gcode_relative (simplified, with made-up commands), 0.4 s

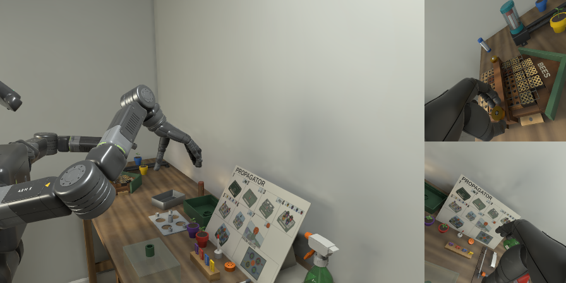R 525 -140 383, 0 0 -100, 100 9 0, 96, tips 15 -12 123, 21 106 124, 4 106 125, -13 107 122, -28 104 102. L 337 627 87, 1 0 -100, 47 -89 0, 31, tips 15 -24 125, 24 -70 125, 6 -70 126, -10 -40 66, -22 -39 59. Base. Camera 343 -1152 713, 27 93 -25, 96 -28 -1

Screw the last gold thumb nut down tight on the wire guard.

T1 G91 G1 X0.6 Y0.0 Z-0.2
T2 G91 G1 X0.4 Y-1.4 Z0.3 A0.0 B0.2 C11.1 S7.1
T2 M100 (thumb) -0.9 -3.7 0.0
T2 M100 (index) 0.0 5.5 0.0
T2 M100 (middle) 0.0 4.2 0.2
